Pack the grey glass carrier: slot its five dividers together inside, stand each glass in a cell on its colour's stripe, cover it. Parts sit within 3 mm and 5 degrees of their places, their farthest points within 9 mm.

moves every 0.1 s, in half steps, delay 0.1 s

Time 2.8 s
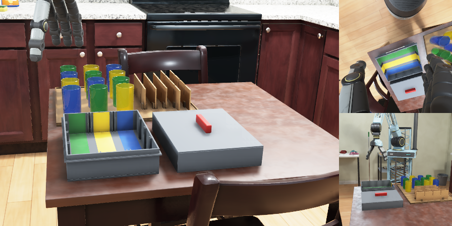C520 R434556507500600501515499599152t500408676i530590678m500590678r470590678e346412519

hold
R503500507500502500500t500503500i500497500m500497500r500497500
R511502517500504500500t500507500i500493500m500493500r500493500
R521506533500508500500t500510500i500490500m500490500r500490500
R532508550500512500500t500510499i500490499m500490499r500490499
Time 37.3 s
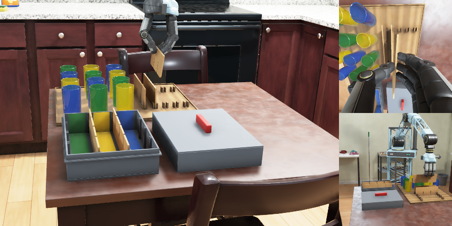C520 R492578617495600499598505518000t500488675i530510678m500510678r470510678e399454581

R482498397499538497500
R483500400499538497500
R483500400499540497500
R483500400499540497500
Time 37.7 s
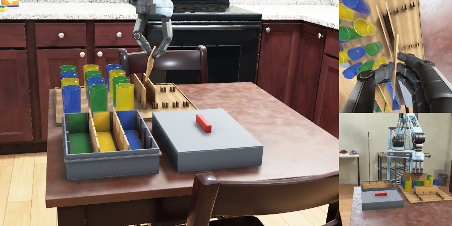C520 R489576596497600501600503492000t500488675i530510678m500510678r470510678e395446572

R483500400499538497500
R481500401498538499500
R483500400498538499500
R481500401497538498500
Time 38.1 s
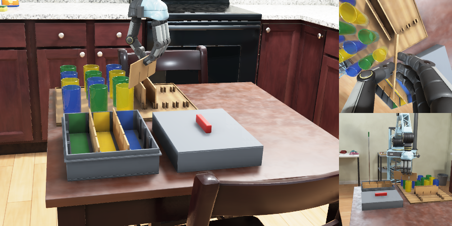C520 R485577575499600501594501465000t500488675i530510678m500510678r470510678e391440565

R483500400498538496500
R484500401498538496500
R483500400497538498500
R483500400497538498500
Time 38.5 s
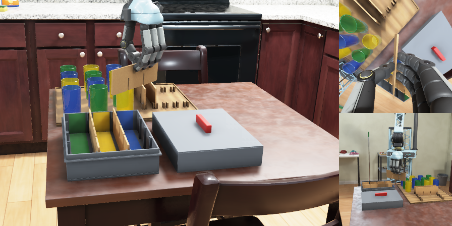C520 R482577555502600500580499441000t500488675i530510678m500510678r470510678e389437560

R483500402497538498500
R483500400497540498500
R483500400497540498500
R483500400497538498500
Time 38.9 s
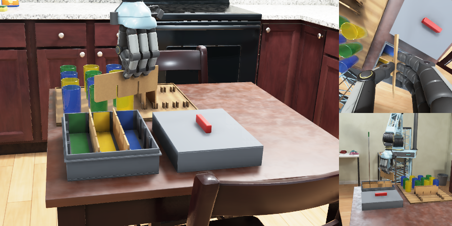C520 R479577535503600497561496421000t500488675i530510678m500510678r470510678e388435555

R483502400496538499500
R483506400497538501500
R483512400497534501500
R483526402497526498500
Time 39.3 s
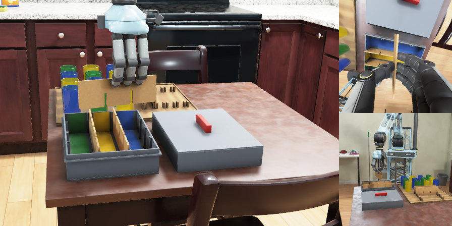C520 R476577515502600495538494408000t500488675i530510678m500510678r470510678e388436550

R488540417497516498500
R492546447
R495540475
R497522493
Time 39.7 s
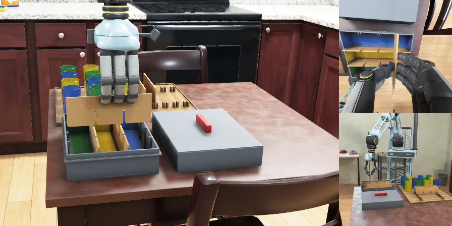C520 R473584498502600493525493403000t500488675i530510678m500510678r470510678e392440543

R498508499500500500500
hold
hold
R502498501
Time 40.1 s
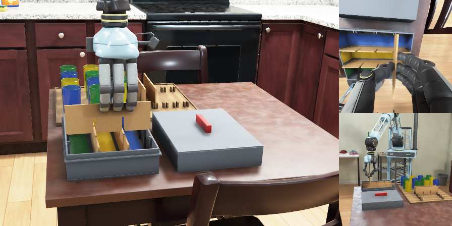C520 R472587497502600493525493403000t500488675i530510678m500510678r470510678e393442542

R502502501
R505510503498500499500
R505518503
R503522502498498499500
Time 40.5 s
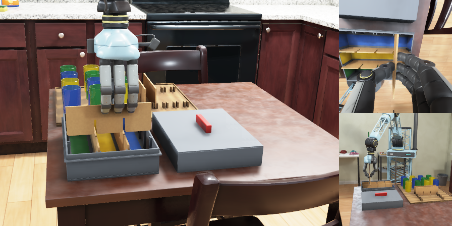C520 R473589497502600492525492404000t500488675i530510678m500510678r470510678e393443542

R500524500
R500526500
R502532501t500512495i500492497
R502546501
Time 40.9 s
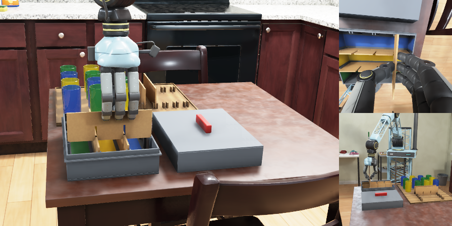C520 R473593497503600492526491404000t500488675i530511678m500510678r470510677e395445542

R500556500
R499562502
R502554501
R499544502
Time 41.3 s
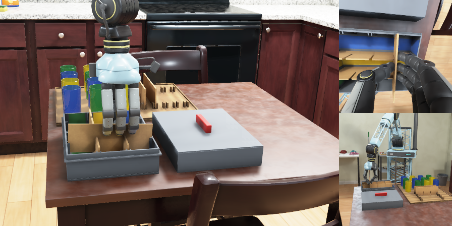C520 R474603497503600492526491404000t500488675i530510678m500510678r470510677e399450541

R499532502
hold
hold
hold
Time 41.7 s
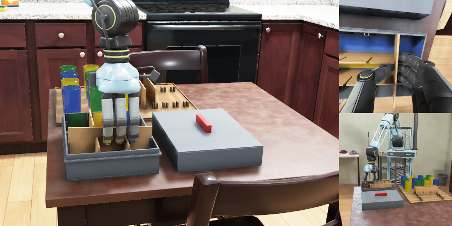C520 R474608497503600492526491404000t500488675i530510678m500510678r470510678e401454540

hold
Rt500509497i500494498m500494498r500494498
Rt500503499i500498499m500498499r500498499
Rt500499500i500501500m500501500r500501500
hold
R500492500t500499500i500501500m500501500r500501500
R498482499t500499500
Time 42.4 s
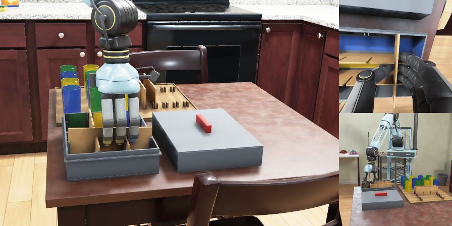C520 R473608497503600492526491404002t500487675i530512678m500512679r470512678e401454540

R498472499t500497500i500503500m500503500r500503500
R498474499i500502500r500502500
R500482500m500502500
Ri500501500m500502500r500501500
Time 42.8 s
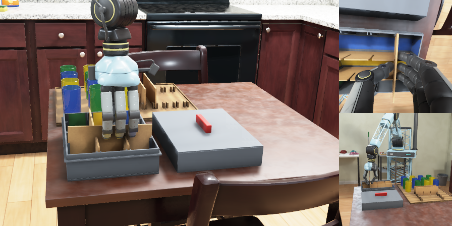C520 R473603497503600492526491404007t500484675i530514678m500514679r470514678e400451541

Rt500499500r500501500
Ri500501500
Rt500499500r500501500
Rt500503500i500496500m500495499r500496500
R500498500t500504500i500495500m500494499r500495500
R501496498i500495500m500494500r500495500
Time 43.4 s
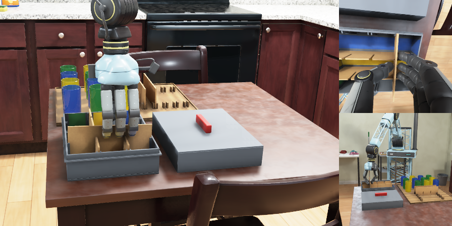C520 R473603497503600492526491404008t500484675i530514678m500515678r470514678e399450541

Rt500504500i500495500m500495500r500495500
Rt500501500i500499500m500500499r500499500
Rt500507497i500496498m500497498r500497498
Rt500514493i500493496m500494497r500494496
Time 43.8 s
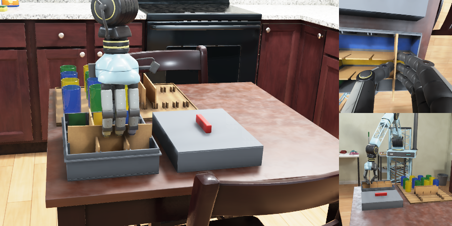C520 R473602497503600492526491404002t500486676i530510679m500510678r470510679e399450541

Rt500519491i500491496m500491497r500491496
R498500499t500517492i500491496m500492497
R496502499499500497500t500517492m500492497
R496504499501500496500
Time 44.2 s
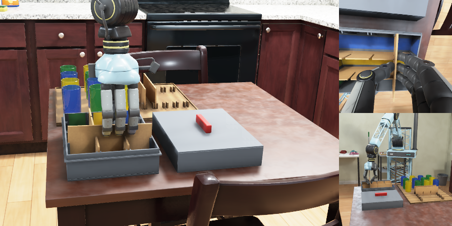C520 R473602497503600492526491404000t500488675i530510678m500510678r470509678e399450541

R497506501501500496500r500491496
R498510499502500497500
R498514499501500498500
R498514499
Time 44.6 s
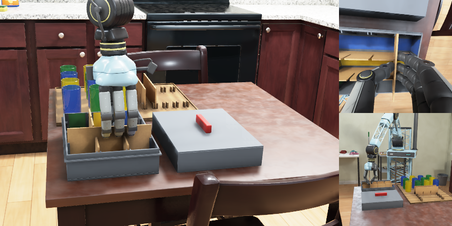C520 R473604497506600492526491404000t500488675i530510678m500510677r470509677e398450540

R499514502
R500516500
R500516500
R500516500
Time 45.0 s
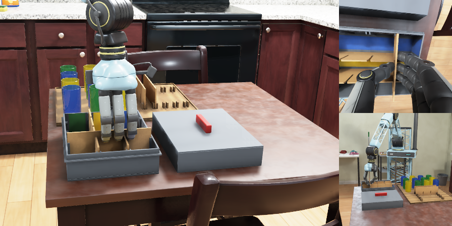C520 R473606497506600492526491404000t500488675i530510678m500509677r470509677e399451539

R499514502
R499512502
hold
hold
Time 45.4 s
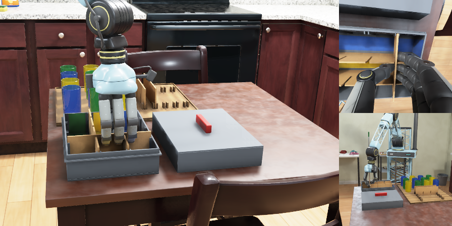C520 R473608497506600492526491404000t500488675i530510678m500509677r470509677e400452539

hold
R500506500
R500508500
hold
hold
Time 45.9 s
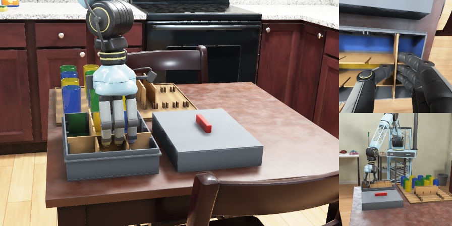C520 R473609497506600492526491404000t500488675i530510678m500509677r470509677e401453539

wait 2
Rt500509496i500495498m500496498r500496498
Rt500500501i500499500m500499500r500499500
Rt500499500i500501500m500501500r500501500
hold
Rt500499500i500501500m500501500r500501500
R499500502t500499500i500501500m500501500r500501500
R499482502t500497500i500503500m500503500r500503500
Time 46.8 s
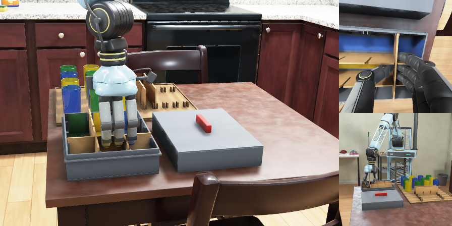C520 R473609497506600492526491404002t500486676i530511678m500511678r470511678e401453539

R500462500t500497499
R499434502t500499500
R500420507500498500500i500502500m500502500r500502500
R503424531500492500500t500499500e466454516
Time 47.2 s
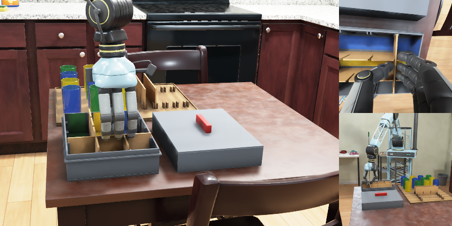C520 R473602497506600492526491404007t500483675i530514678m500514678r470514678e398449540

R505442558502486501500t500499500
R509466585503476502500
R512482601502466504500
R513494607502460504500
